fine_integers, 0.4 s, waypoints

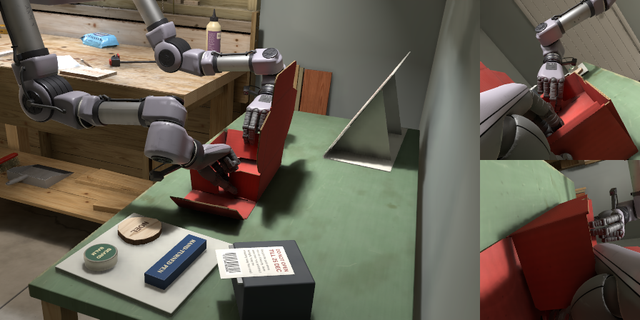R 552 -131 25, 65 19 -74, -14 98 13, 0, tips 13 41 123, 21 53 126, 5 52 125, -12 43 56, -28 40 51. L 515 102 59, 1 -40 -92, -2 92 -40, 13, tips 14 -36 123, 22 -64 124, 5 -64 124, -12 -42 57, -28 -40 52. Base. Camera 876 -1056 515, -29 87 -39, 94 34 5
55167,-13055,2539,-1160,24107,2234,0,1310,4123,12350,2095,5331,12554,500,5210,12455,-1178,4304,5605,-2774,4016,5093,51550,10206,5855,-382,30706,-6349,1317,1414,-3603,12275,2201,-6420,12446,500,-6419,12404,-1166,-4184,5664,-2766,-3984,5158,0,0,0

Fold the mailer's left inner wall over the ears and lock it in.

55092,-13017,2342,-1182,24153,2259,0,2003,7624,10447,1891,3283,11536,500,3210,11061,-1163,4249,5598,-2756,4026,5094,51635,10131,5643,-376,30797,-5927,21,1952,-6901,10603,2107,-4686,11775,500,-4781,11623,-1155,-4196,5638,-2747,-4005,5091,3,0,1
